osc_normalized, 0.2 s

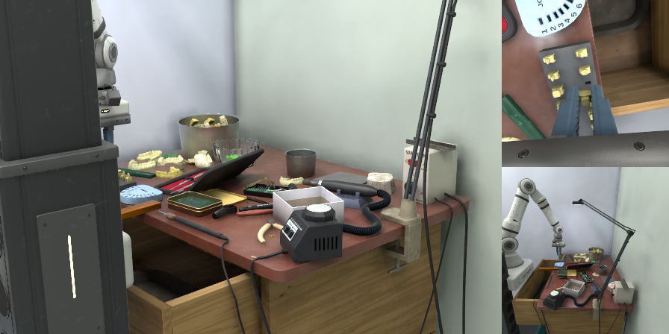R 308 -287 69, 0 0 -100, 2 100 0, 12. Base. Camera -1098 339 469, 78 -56 -27, -58 -81 -2

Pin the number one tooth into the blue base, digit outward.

[-0.076, -0.041, 0.019, -0.001, -0.001, -0.421, 1.00, 0.000, 0.000, 0.000]
